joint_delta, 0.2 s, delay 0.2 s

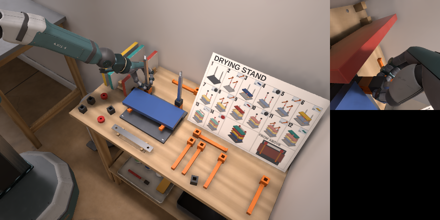R joints -56 58 74 0 -42, 486 609 89, 50 1 -87, 3 100 3, 20, tips 15 28 124, 24 62 125, 7 63 125. Torso joints 612. Base. Camera 956 22 874, -33 51 -79, 84 55 1

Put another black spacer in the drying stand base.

R500500502499500506t500496500i500504500m500504500 B500500500
